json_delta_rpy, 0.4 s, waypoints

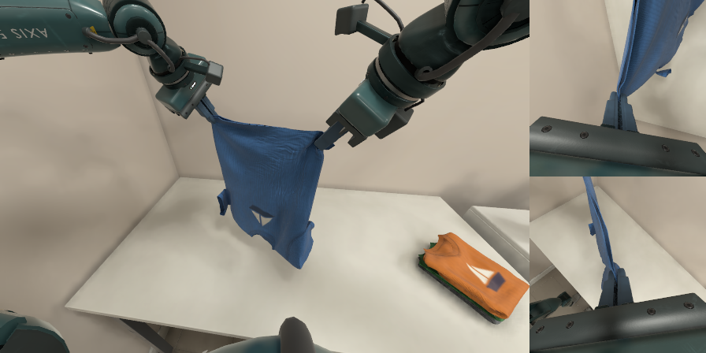R 413 -50 1317, 50 36 -78, 81 -52 28, 3. L 534 202 1312, 61 -13 -78, -68 42 -61, 3. Base. Head 8 35. Camera 117 12 1441, 81 11 -57, 14 -99 0

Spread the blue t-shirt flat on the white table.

{"right": {"position": {"x": -21.7, "y": 42.0, "z": 0.5}, "rotation": {"roll": 7.1, "pitch": 7.9, "yaw": -8.0}}, "left": {"position": {"x": 28.2, "y": 10.2, "z": 0.5}, "rotation": {"roll": 11.3, "pitch": -0.3, "yaw": -8.0}, "grip": 0.03}, "base": {"forward": 0.0, "left": -0.1, "turn_left": 0.0}, "head": {"pan": -0.3, "tilt": 0.6}}
